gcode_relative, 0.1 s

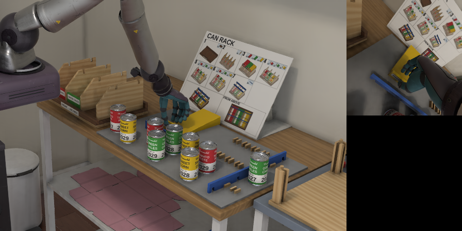R 520 -144 875, 0 0 -100, 98 18 0, 26, tips 15 26 125, 21 67 125, 4 67 125, -12 67 121, -28 70 110. Base. Camera -618 -1530 1662, 59 71 -39, 78 -63 4

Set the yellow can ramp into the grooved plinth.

G91 G1 X0.0 Y-0.3 Z-6.1
